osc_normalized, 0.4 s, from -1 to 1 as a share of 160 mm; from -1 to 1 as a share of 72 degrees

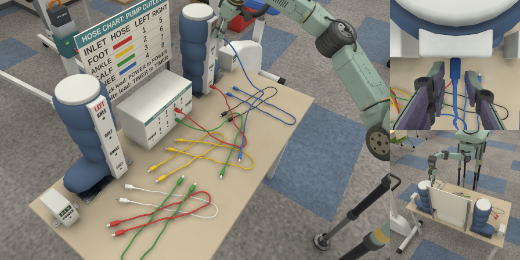R 915 -128 336, 30 0 -95, 0 -100 0, 27. Base. Camera 411 758 913, 37 -54 -76, -81 -59 2

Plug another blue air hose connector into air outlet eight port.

[-0.092, 0.011, 0.118, -0.004, 0.006, 0.007, 0.55, 0.000, 0.000, 0.000]
